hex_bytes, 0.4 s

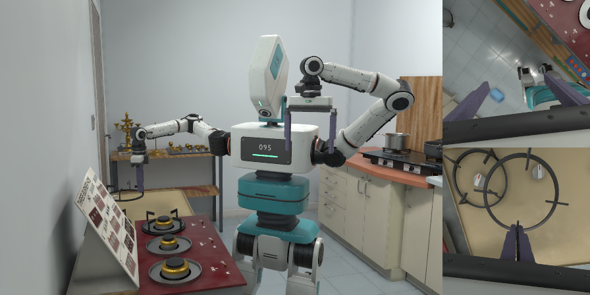R -378 503 1738, 0 100 1, 4 -1 100, 4. L 283 222 1230, 1 100 -1, -90 1 44, 128. Base. Camera 638, 0 18 98, 100 1 0

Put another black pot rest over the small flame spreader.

54741F6E881080C55DFFF800800800800800800000800800800
